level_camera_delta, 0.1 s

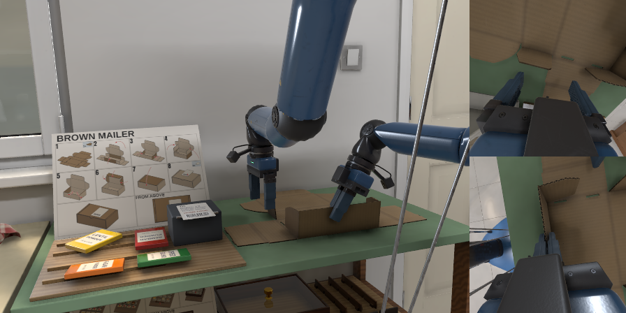R 235 323 956, -49 86 -13, -28 -1 96, 7. L 64 309 1070, 0 100 1, 33 1 -94, 94. Base. Camera 376, -1 17 99, 100 4 0

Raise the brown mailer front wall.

R501510498497501499493 L498527522499507499500 B500500500
